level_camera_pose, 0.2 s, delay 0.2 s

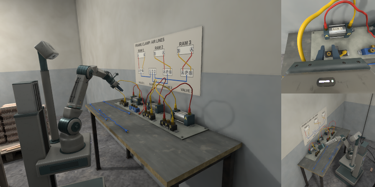R -206 269 1573, 59 73 34, 51 0 -86, 23. Base. Camera 429, -1 20 98, 100 4 0
R448567643559573534551500414023 B500500500

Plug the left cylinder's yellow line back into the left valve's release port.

R443566624551585516556481419024
